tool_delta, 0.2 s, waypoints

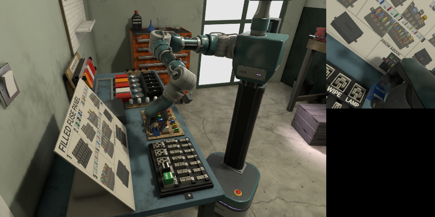R -28 465 631, -1 100 0, -97 -1 -23, 11, tips 15 29 124, 15 65 125, 6 45 62, -10 42 56, -22 42 51. Camera 556, 0 51 86, 100 0 0

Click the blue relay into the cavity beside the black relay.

R551501500500500500489t502520494i504479493m500499501r500500500l500500500
